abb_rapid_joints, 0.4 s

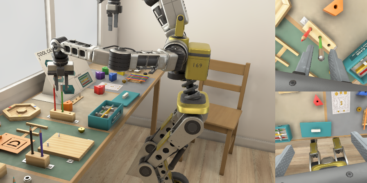R joints 145 11 -115 74 -36 97 -126, 402 -40 398, 0 0 -100, 0 -100 0, 110. L joints 99 49 -94 68 99 -91 -49, 543 339 164, 3 -9 -100, -93 -37 0, 30. Torso joints 363. Base. Camera 16 1530 654, 14 -92 -36, -98 -17 6
T_ROB_R: MoveAbsJ [145.1,11.3,-114.7,74.3,-36.3,97.3,-125.8], vmax, fine, tool0;
T_ROB_R: g_MoveTo 110.0;
T_ROB_L: MoveAbsJ [98.9,48.8,-94.5,68.0,98.9,-90.8,-49.0], vmax, fine, tool0;
T_ROB_L: g_MoveTo 29.7;
Set_torso [363.2];
Set_base [0.0,0.0,0.0];

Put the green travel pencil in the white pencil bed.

T_ROB_L: MoveAbsJ [86.9,59.1,-85.3,69.5,113.3,-76.6,-60.8], vmax, fine, tool0;
Set_base [0.1,0.1,0.0];
